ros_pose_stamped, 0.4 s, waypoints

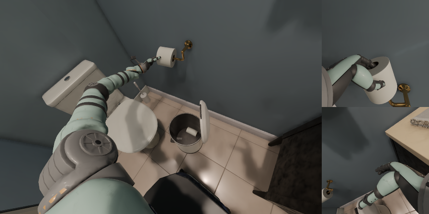R 533 -96 858, 21 92 -34, 83 -36 -44, 81, tips 13 -10 103, 18 89 104, 3 90 105. L 684 554 711, 64 -75 15, -73 -53 43, 26, tips 13 -18 104, 18 -58 105, 3 -55 105. Camera 279 59 1100, 25 53 -81, 61 -74 -29
right_pose: {position: {x: 0.5333, y: -0.0964, z: 0.8585}, orientation: {x: -0.745, y: -0.340, z: -0.350, w: 0.454}}
right_gripper: {position: 0.0806}
right_thumb: {thumb_x: 0.0126, thumb_y: -0.0103, thumb_z: 0.1033}
right_index: {index_x: 0.0178, index_y: 0.0890, index_z: 0.1043}
right_middle: {middle_x: 0.0034, middle_y: 0.0896, middle_z: 0.1053}
left_pose: {position: {x: 0.6838, y: 0.5537, z: 0.7113}, orientation: {x: 0.638, y: -0.135, z: 0.599, w: 0.464}}
left_gripper: {position: 0.0258}
left_thumb: {thumb_x: 0.0127, thumb_y: -0.0183, thumb_z: 0.1042}
left_index: {index_x: 0.0176, index_y: -0.0579, index_z: 0.1052}
left_middle: {middle_x: 0.0032, middle_y: -0.0555, middle_z: 0.1052}

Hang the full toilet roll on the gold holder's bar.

right_pose: {position: {x: 0.5332, y: -0.0965, z: 0.8586}, orientation: {x: -0.745, y: -0.340, z: -0.350, w: 0.454}}
left_pose: {position: {x: 0.6836, y: 0.5537, z: 0.7109}, orientation: {x: 0.638, y: -0.135, z: 0.599, w: 0.464}}
left_gripper: {position: 0.0134}
left_thumb: {thumb_x: 0.0127, thumb_y: -0.0182, thumb_z: 0.1042}
